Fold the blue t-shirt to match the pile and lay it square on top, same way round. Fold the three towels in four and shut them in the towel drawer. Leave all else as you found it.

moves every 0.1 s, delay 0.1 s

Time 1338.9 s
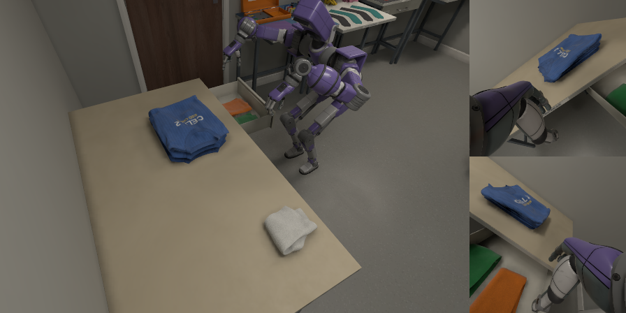C547 R498691605500600500412499453057t515498624i515595626m506543574r490541566e528672687 L549691506500600500588500548042t515482624i521425626m504424625r487424622e639672505

Rt500496500i503505500m499503521r500498513
Rt500493499i505508499m498525542r499508537
Rt500492499i505507499m498549543r497546552
Rm499556526r498562539
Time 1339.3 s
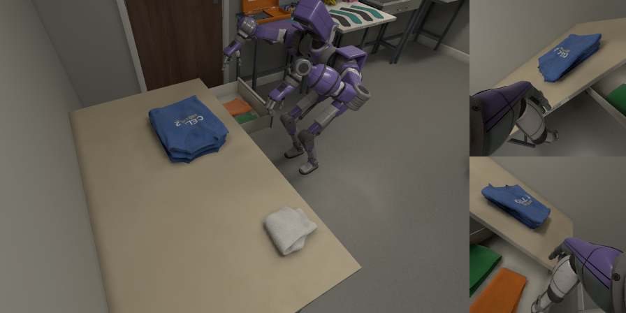C547 R498691605500600500412500452062t515495624i517600626m506544589r490538576e528672687 L549691506500600500588500548042t515482624i521425626m504424625r487424622e639672505

Rm500533509r499549515
Rm500518500r500525500
Rr500511498
hold
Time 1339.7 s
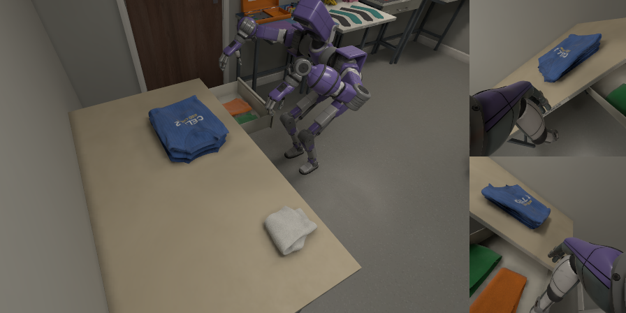C547 R498691605500600500412500452096t515488623i521604625m504602626r488600623e528672687 L549691506500600500588500548042t515482624i521425626m504424625r487424622e639672505

Ri500502499r500503499
hold
hold
hold
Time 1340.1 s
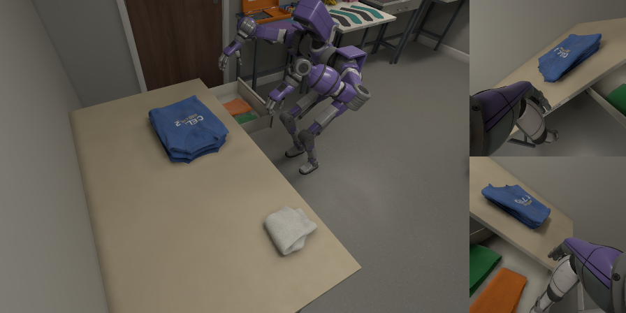C547 R498691605500600500412500452096t515488623i521603625m504606625r488607622e528672687 L549691506500600500588500548042t515482624i521425626m504424625r487424622e639672505

B501502500
B502505500
B503509500
B504512500
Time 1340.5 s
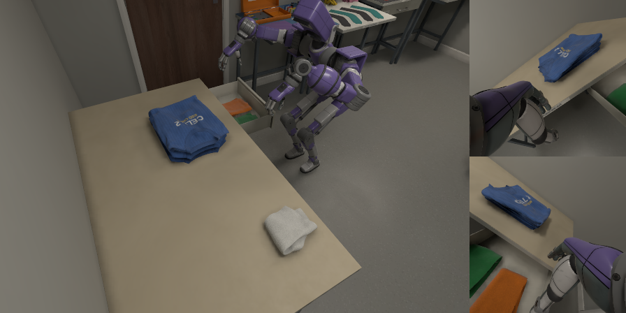C547 R498691604500600500412500452096t515488623i521602625m504606625r488607621e528672686 L549691505500600500588500548042t515482624i521425626m504424625r487424622e639672504

B504515500
B505517500
B506519500
B508522500
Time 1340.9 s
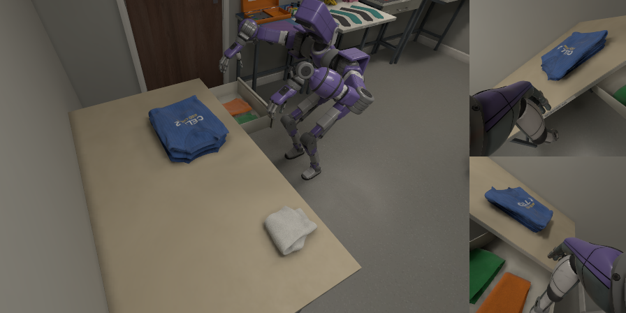C547 R500691598500600500412500452096t515488623i521602625m504606625r488607621e529672680 L550691498500600500588500548042t515482624i521425626m504424625r487424622e640672498

B509524500
B509527500
B509530500
B510532500
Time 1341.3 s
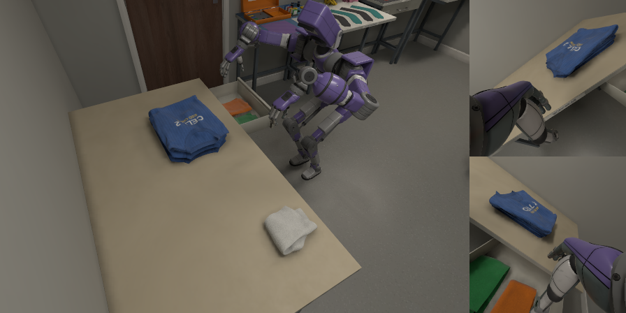C547 R501691587500600500412500452096t515488623i521602625m504606625r488607621e531672670 L552691488500600500588500548042t515482624i521425626m504424625r487424622e642672488

B511533499
B512535499
B512537500
B513538500
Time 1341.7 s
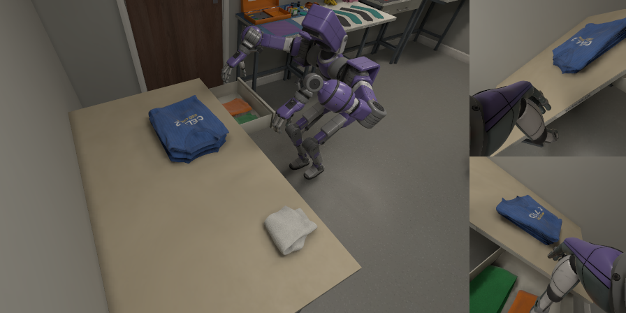C547 R504691573500600500412500453096t515488623i521602625m504606625r488607621e534672656 L555691474500600500588500548042t515482624i521425626m504424625r487424622e644672474

B513539500
B513539500
B513540500
B514542500
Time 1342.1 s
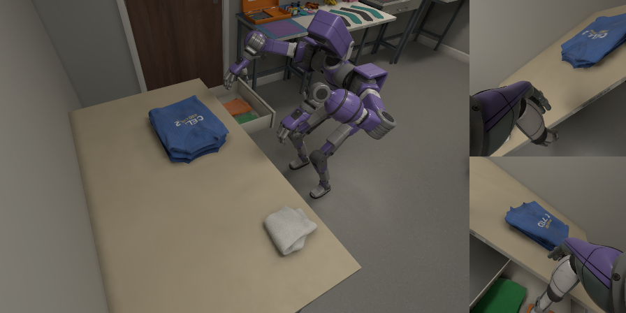C547 R507691558500600500412500453096t515488623i521602625m504606625r488607621e537672639 L557691459500600500588500548042t515482624i521425626m504424625r487424622e647672457

B514543500
B514543500
B514542499
B514542499
